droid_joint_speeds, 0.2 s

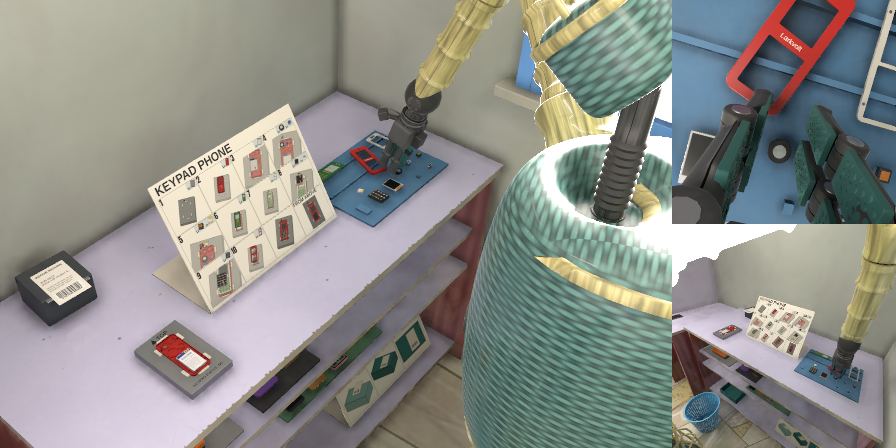R joints 143 53 -30 101 -46 -6 4, 537 -799 47, 29 -10 -95, -33 -94 0, 30. Torso joints 742. Camera 111 826 1264, 26 -71 -65, -94 -34 1

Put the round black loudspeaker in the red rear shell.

[-0.05, 0.04, 0.05, -0.05, 0.00, -0.01, -0.01, 0.73, 0.000]
